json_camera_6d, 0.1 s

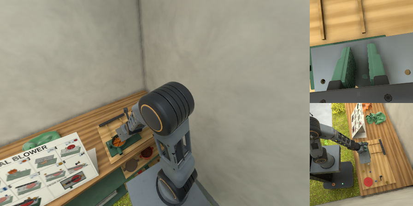R -184 152 697, -40 16 90, 80 -41 43, 21. Base. Camera 737, 0 -74 -67
{"arm": {"position": [-0.184, 0.152, 0.697], "rotation": [-0.440, -0.897, -0.035, 0.802, -0.410, 0.435], "gripper": 0.021}, "base": [0.000, 0.000, 0.000]}

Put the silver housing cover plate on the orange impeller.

{"arm": {"position": [-0.193, 0.157, 0.695], "rotation": [-0.442, -0.896, -0.035, 0.802, -0.412, 0.433], "gripper": 0.000}, "base": [0.000, 0.000, 0.000]}
